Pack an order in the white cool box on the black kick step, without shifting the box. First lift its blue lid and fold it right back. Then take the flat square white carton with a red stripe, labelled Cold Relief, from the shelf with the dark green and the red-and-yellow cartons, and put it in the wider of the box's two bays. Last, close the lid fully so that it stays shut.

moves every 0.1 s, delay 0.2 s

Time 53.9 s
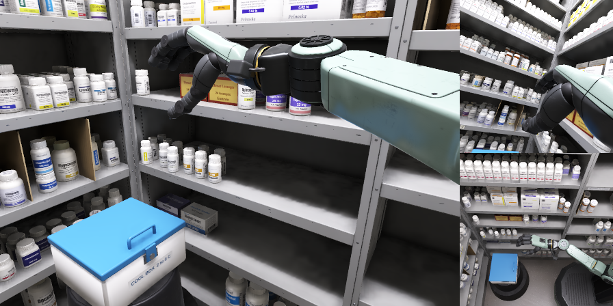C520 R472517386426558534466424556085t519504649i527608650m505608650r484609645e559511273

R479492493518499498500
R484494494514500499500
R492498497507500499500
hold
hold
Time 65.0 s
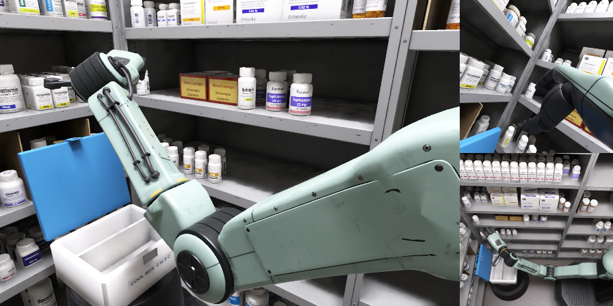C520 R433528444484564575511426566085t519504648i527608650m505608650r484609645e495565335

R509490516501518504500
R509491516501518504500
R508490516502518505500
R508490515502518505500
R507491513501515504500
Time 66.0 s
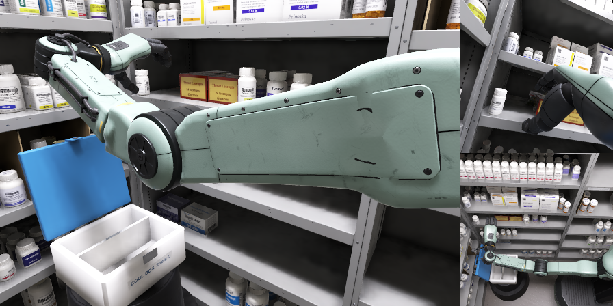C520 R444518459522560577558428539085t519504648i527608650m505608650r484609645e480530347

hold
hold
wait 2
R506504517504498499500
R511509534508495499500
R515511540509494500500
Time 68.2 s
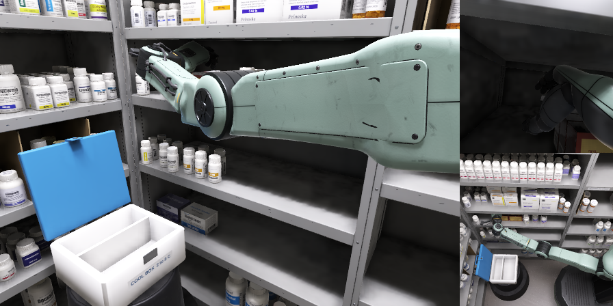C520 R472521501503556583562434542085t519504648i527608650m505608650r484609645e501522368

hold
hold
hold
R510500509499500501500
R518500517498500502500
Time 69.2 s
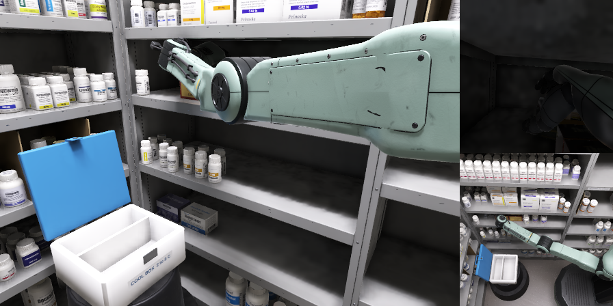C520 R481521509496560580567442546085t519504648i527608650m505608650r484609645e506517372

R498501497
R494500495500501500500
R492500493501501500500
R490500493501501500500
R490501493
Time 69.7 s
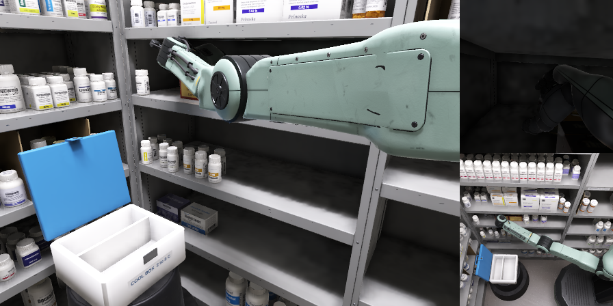C520 R479523508495562578569445548085t520504648i527608650m505608650r484609645e506517372

R493499494
R496500496500501500500
R499497499502500498500
R501495500503498495500
R501496499504498494500
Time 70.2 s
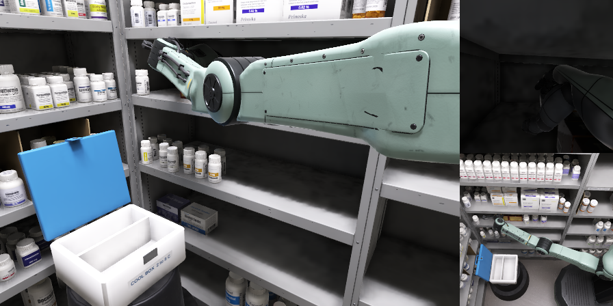C520 R476523505496561579569445546085t520504648i527608650m505608650r484609645e503517370

R498495496504498494500
R488497490504498495500
R482499485504498497500
R486500489503499499500
hold
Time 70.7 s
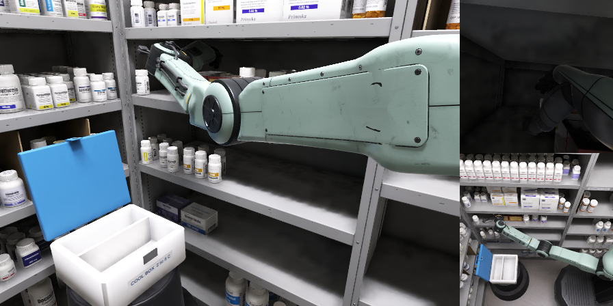C520 R474520503499557582562436545085t520504648i527608650m505608650r484609645e503525368

hold
hold
R500500499
hold
R500500500
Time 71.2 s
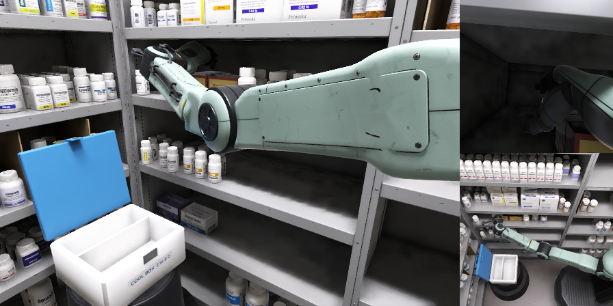C520 R471520501499554584561434544085t520504648i527608650m505608650r484609645e502528367

hold
R500500500500500499500t500503500i500498500m500498500r500498500
R499501500500500496500t500506500i500494500m500495500r500495500
R498502500499500494500t500509500i500491500m500492500r500492500
R497501500499500492500t500511500i500490500m500490500r500490500
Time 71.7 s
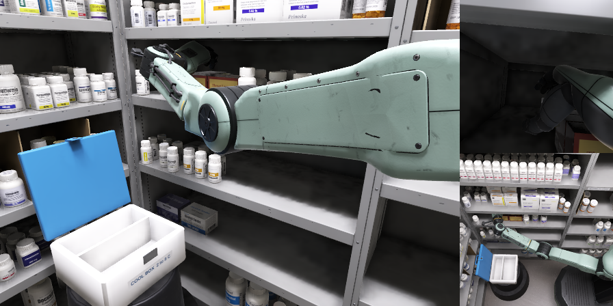C520 R471520501500555584560433544083t520505648i527607650m505607650r484608645e502528367

R497500500499500491500t500511500i500490500m500489500r500489500
R498500500498500492500t500511500i500489500m500489500r500489500
R499501500498500492500t500510500i500489500m500489500r500489500
R499501500499500492500t500509500i500495500m500495500r500495500
R499500500499501492500t500502500i500496500m500495500r500495500
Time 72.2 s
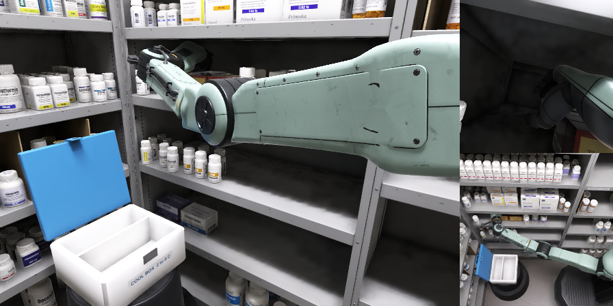C520 R470521501508557582549426546050t520521649i527590650m505591650r484592645e500525367

R500500499499501491500t500502500i500497500m500496500r500501500
R501499499499501491500i500498500m500499500r500499500
R502501500499501492500t501512498i500493499m500497499r500498500
R503499500499501492500t500501500i500499500m500499500r500496500
R504500499499502491500t500504500i500497500m500498500
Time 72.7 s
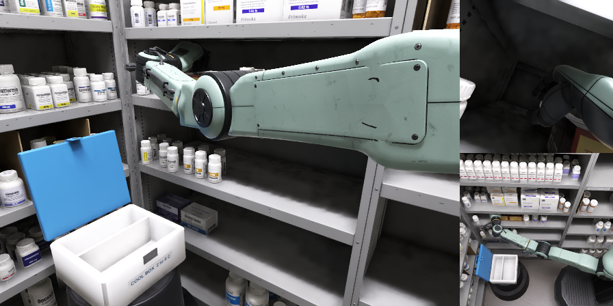C520 R470521500519556580537420547038t520527649i527584650m505585650r484588646e499522367

R505501498499502491500t499496501i500503501m500500501r500499500
R506502498500502491500i500502500
R508502498501503492500m500501500
R509502497501504495500
R510501495500505498500
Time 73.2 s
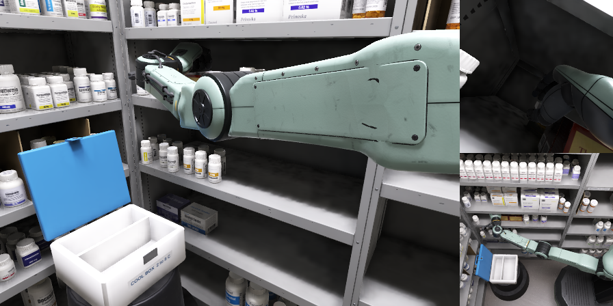C520 R473521500530554579526416548034t520530649i527583650m505583650r484584645e499523367

R510500495500505500500
R509499496500505500500
R506499497
R502499499t499499500
hold
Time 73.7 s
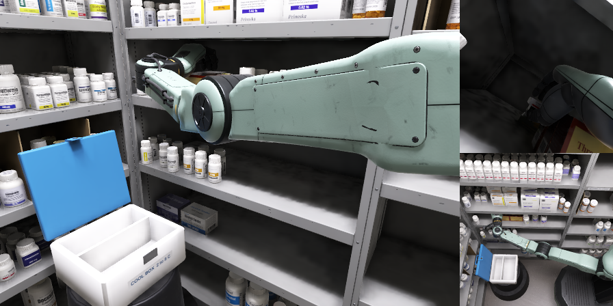C520 R478522497539552576527415545035t520529649i527583650m505584650r484584645e499524366

hold
Rt500502500i500499500m500498500r500498500
Rt500506500i500496500m500495500r500495500
Rt500509500i500492500m500491500r500491500
Rt500511500i500490500m500490500r500490500
Rt500504500i500496500m500495500r500495500
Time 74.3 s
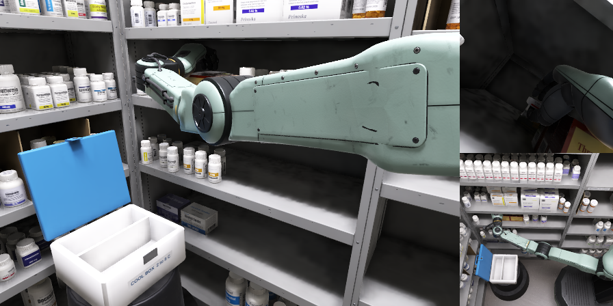C520 R479522497539552576527415545034t520529649i527583650m505583650r484583645e500524366

Rt500500499m500498499r500496500
Rt500505498i500498499m500497498r500497500
Rt501511497i500495498m500496498r500499499
Rt501514496i500494498r500498499
Rt501513497
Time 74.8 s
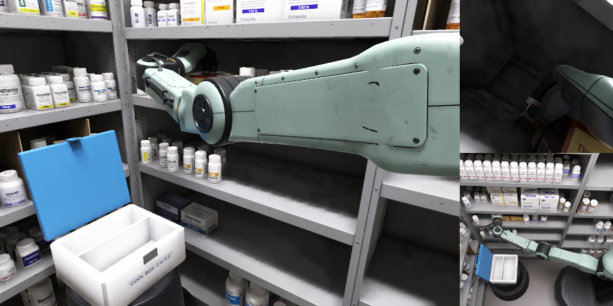C520 R479522497539552576526415545022t520535649i527576650m505576650r484574646e500524366

Rt501511497m500495498r500498499
Rt500510498m500494498
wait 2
R498501501500498501500
R496500503500496501500
R496499503500496500500
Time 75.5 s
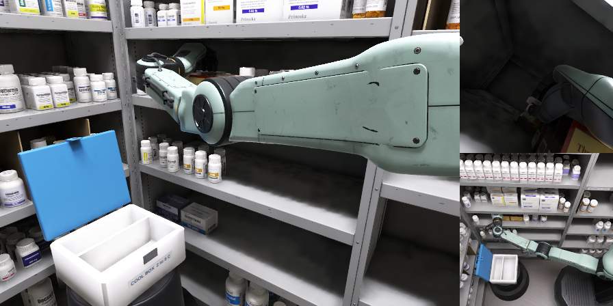C520 R479521497539552576526415545018t520539648i527575649m505576650r484574645e500524366

R495499502500496499500
R495498501503497497500i500493498
R494497500505498496500
R494497500506498495500
R494496500506499494500
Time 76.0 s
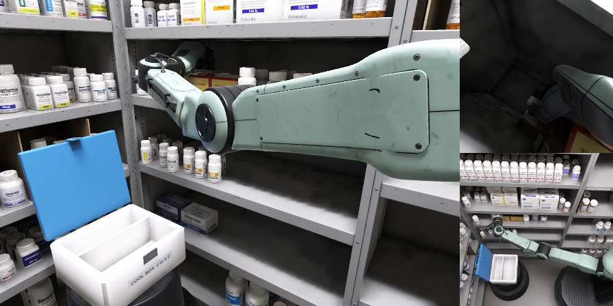C520 R477521498535551579523414545016t520540648i527575649m505575650r484573645e501528366

R495496499506499494500
R494496499506499495500
R491499498506497495500
R488499496506495494500
R485501494505493494500
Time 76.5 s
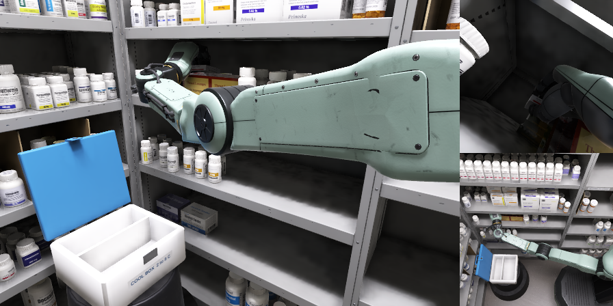C520 R473518498538537585511407535013t520541648i527573649m505573649r484572645e500527366

R482502493503492496500
R479504488501490499500
R477504483498489501500
R478503477496490503500
R481501472495491505500
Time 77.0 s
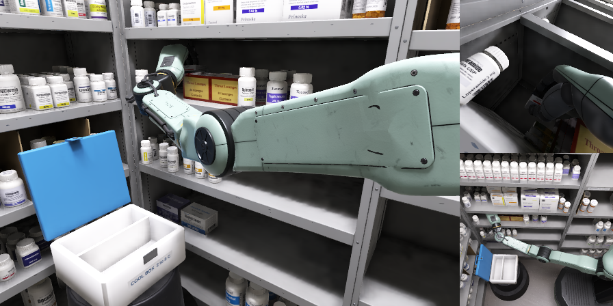C520 R464518495529528591499405530013t520541648i527573649m505573649r484572645e501538362

R482502467494492505500
R480501462494494505500
R479499457494496505500
R479498453495498503500
R481502453495500502500
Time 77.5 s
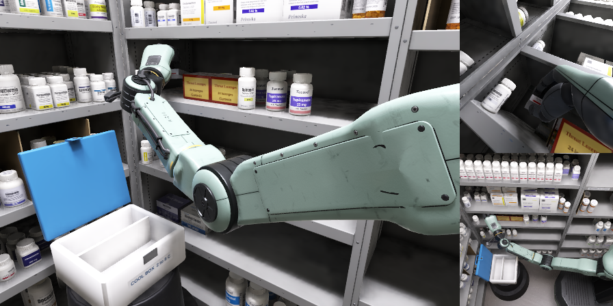C520 R451520479511539591501408539013t520541648i527573649m505573649r484572645e500554351

R484510455494503502500
R488519457494506502500
R492529460493508502500
R496535463492509503500
R499538466492508503500
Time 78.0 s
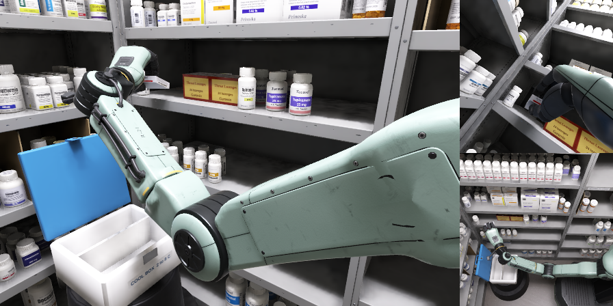C520 R441524454510549587507413548013t520541648i527573649m505573649r484572645e494562338

R500540469492508504500
R501543471492508505500
R503544473492508505500
R504545475492507505500
R505546477492507505500
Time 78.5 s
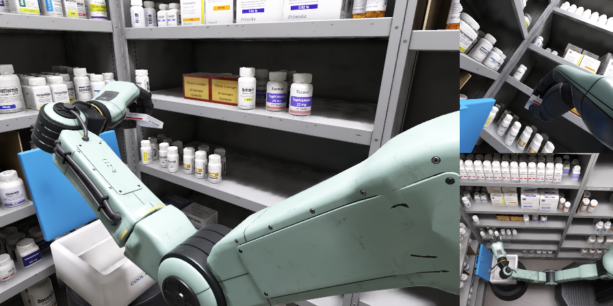C520 R439546435516562577521421558013t520541648i527573649m505573649r484572645e493569327

R506546478492507505500
R506546478491507505500t500509497i499494498
R506546478491507505500
R507546479492507505500
R506547480492506506500
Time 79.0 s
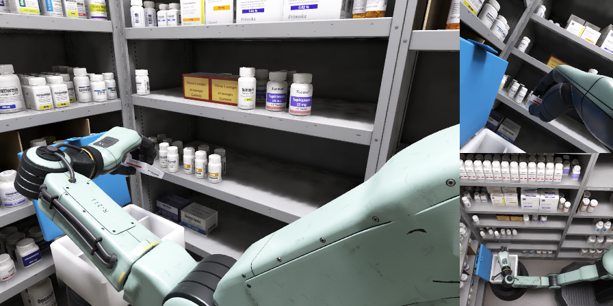C520 R441572421517574565537434565013t520541648i527573649m505573649r484572645e495575320

R505537484493505505500
R503518492
hold
hold
hold
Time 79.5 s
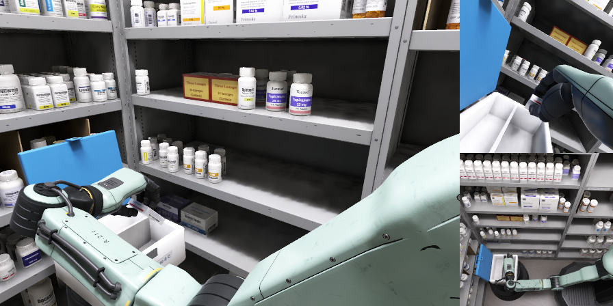C520 R444593412516582555548445568013t519541648i527573649m505573649r484572645e498579316

hold
R502514502500497501500
R503529504500495503500
R502535504500496502500
R501533502
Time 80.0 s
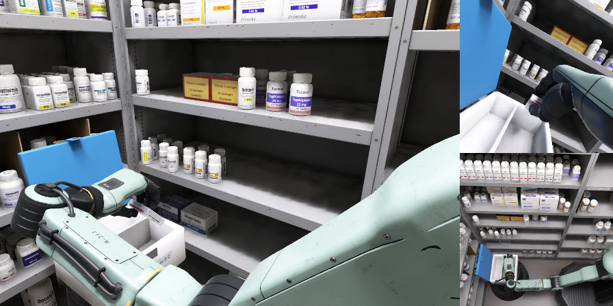C520 R444595412515582555547445569013t519541648i527573649m505573649r484572645e499580315

R501533500
R500531500
R500524500
R500516500
R500508500
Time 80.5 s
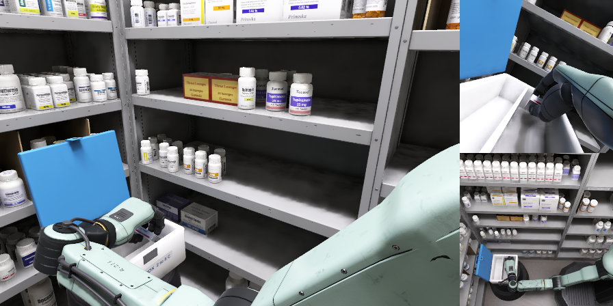C520 R445613413511582556546446570013t519541648i527573649m505573649r484572645e502582314

hold
hold
R499501498t500506498i500495499
R497503495t500502500i500498500m500499500
R496507493t501500500i500501500m500501500r500501500
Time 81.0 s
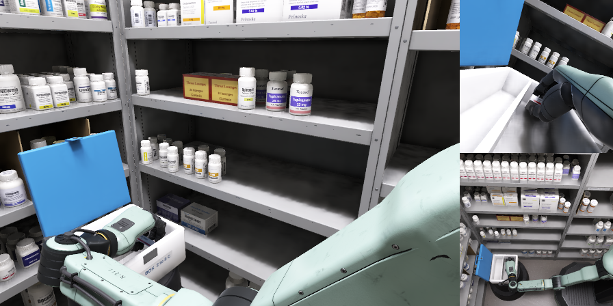C520 R445618413511582556546446571013t519541648i527573649m505573649r484572645e502582314

R495509493t501500500
R494507492t500501499i500502500m500501500r500501500
R493503490t500501499m500501500r500501500
R493501489t500500499i500503500m500501500r500502500
R493498489t501495499i500508500m500506499r500507500
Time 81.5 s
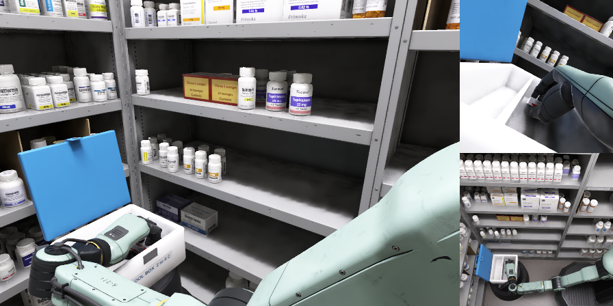C520 R442620410512582556546446570019t519537649i527575649m505576650r484575645e501582313

R495487493t501489500i500513500m500511499r500512500
R498474497t501485501i500513501m500513500r500515500
R501462502t500487501i500512501m500511501r500512500
R503456505t500489501i500511501m500510501r500510500
R502454506502497500500t500490500i500511500m500510500r500509500
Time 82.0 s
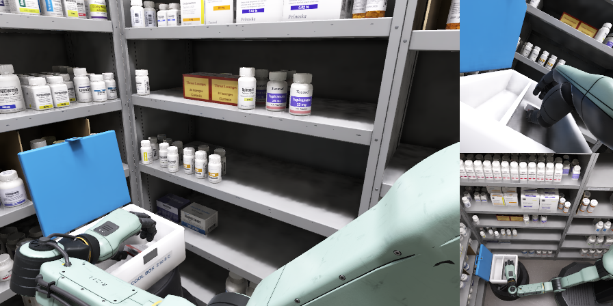C520 R439613406511582555546446571046t520524648i527589650m505589649r484590645e499582311

R500456505503493499500t500489500i500511500m500510500r500510500
R497463503504488499500t500489500i500511500m500510500r500511500
R494470503506484499500t500491500m500508500
R493474503507483498500i500503500
R493475502506483498500
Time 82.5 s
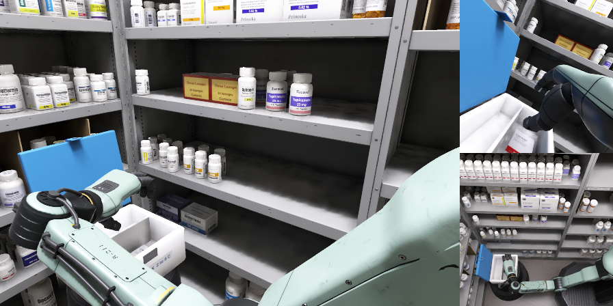C520 R439590408504580560535443574079t520508649i527607650m505605650r483606645e502584311

R493475502506483499500
R493474503506483499500
R492474504506483499500
R491476504506483499500
R491476505506483499500
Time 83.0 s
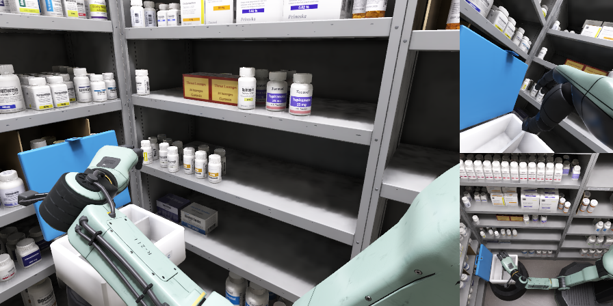C520 R434575410486573566508434575085t520504649i527609650m505608650r483608645e511589309

R491476505505483499500
R490478506505483499500
R488479507504482499500
R487481508504482499500
R487483509503483498500
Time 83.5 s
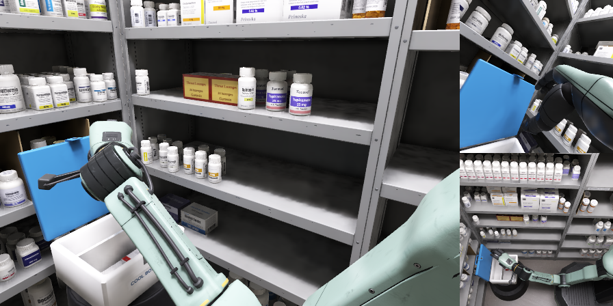C520 R428562413467568566483427566085t520504649i527609650m505608650r483608645e515590312

R485487510502483498500
R483490511502482498500
R482495511501482497500
R482500512499482496500
R481506513498482495500
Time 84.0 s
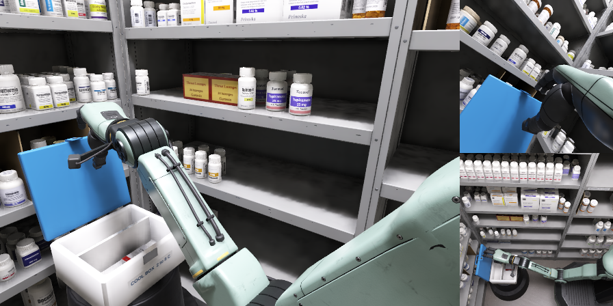C520 R420554418452567557461426554085t520504649i527609650m505608650r483608645e515586322

R481509513498484495500
R488507508498490498500
hold
R500502500499499500500
hold
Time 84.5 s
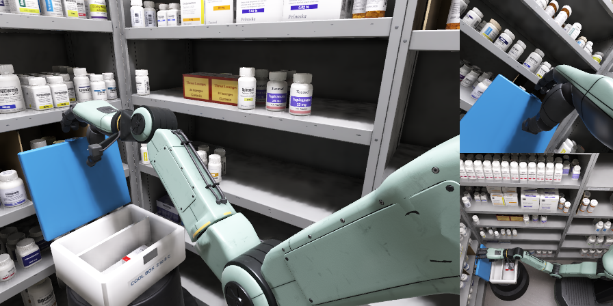C520 R410556423444572541442430542085t520504649i527609650m505608650r483608645e512579334

hold
hold
hold
R491507506498500497500
R483514510496500494500
R490517505
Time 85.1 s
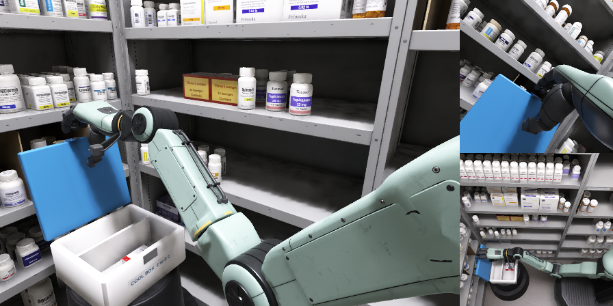C520 R410557423443572540442430542085t520504649i527609650m505608650r483608645e512578334

R505517497500500501500
R521510488504500506500
R530502481506500509500
R535502477507500511500
R536505475508500512500
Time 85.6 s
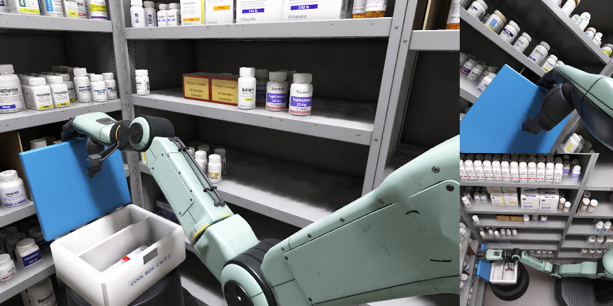C520 R409564424445575538439433543085t520504649i527609650m505608650r483609645e513580333

R537510475507500511500
R537513476506500509500
R536516477505500508500
R535519478504500507500
R531521480503500505500
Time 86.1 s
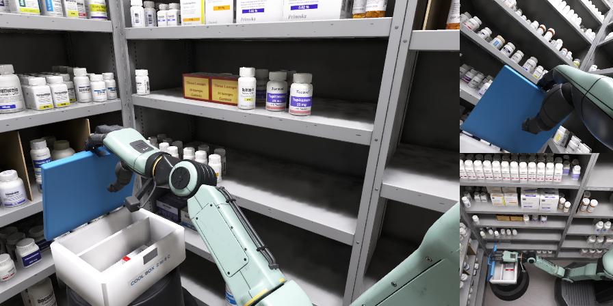C520 R429567410432555549455416532085t520504649i527609650m505608650r483609645e532595313

R526522482503499504500
R524523484502499503500
R524525485500500501500
R522527486499500499500
R518529488
